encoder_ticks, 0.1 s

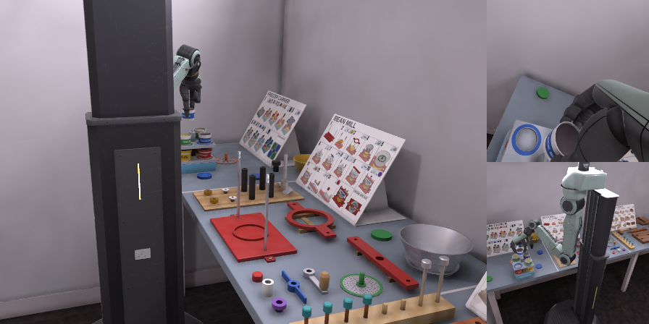R joints 54 -3 131 20 -95 -26, 383 -273 240, 0 0 -100, 94 -34 0, 44, tips 20 22 149, 31 85 150, 8 86 150, -13 51 68. Torso joints 786. Base. Camera -1476 146 600, 90 -32 -29, -33 -94 2
2663,2008,3537,2274,968,1748,44,20,22,149,31,85,150,8,86,150,-13,51,68,786,0,0,2048

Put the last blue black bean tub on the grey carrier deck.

2652,2001,3532,2268,983,1752,29,20,36,147,30,79,149,8,78,147,-13,50,68,786,0,0,2048
